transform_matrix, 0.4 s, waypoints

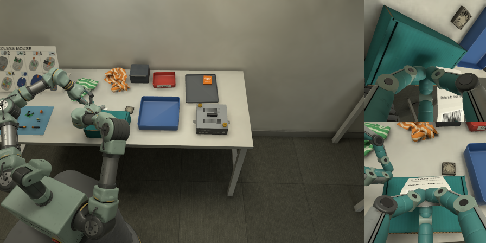R 562 149 220, 72 25 -64, -2 -92 -38, 0, tips 0 -6 147, 7 3 146, -7 5 146. L 600 248 172, 17 -47 -87, 96 -12 25, 0, tips 0 9 147, 6 -3 147, -7 -3 147. Base. Camera -149 -670 1413, 54 26 -80, 41 -91 -1
right matrix: 0.691 -0.023 0.723 0.562 -0.292 -0.923 0.249 0.149 0.662 -0.383 -0.644 0.220; gripper: 0.000; thumb: 0.000 -0.006 0.147; index: 0.007 0.003 0.146; middle: -0.007 0.005 0.146
left matrix: 0.220 0.960 0.171 0.600 0.875 -0.117 -0.469 0.248 -0.430 0.253 -0.866 0.172; gripper: 0.000; thumb: 0.000 0.009 0.147; index: 0.006 -0.003 0.147; middle: -0.007 -0.003 0.147
base: 0.000 0.000 0.000

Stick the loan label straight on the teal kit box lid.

right matrix: 0.691 -0.024 0.723 0.574 -0.292 -0.923 0.249 0.152 0.661 -0.383 -0.645 0.170; thumb: 0.000 0.001 0.143; index: -0.001 0.000 0.142; middle: 0.000 0.000 0.142
left matrix: 0.220 0.960 0.171 0.597 0.875 -0.117 -0.469 0.246 -0.431 0.253 -0.866 0.143; thumb: 0.000 0.005 0.145; index: 0.002 0.000 0.144; middle: -0.002 0.001 0.144
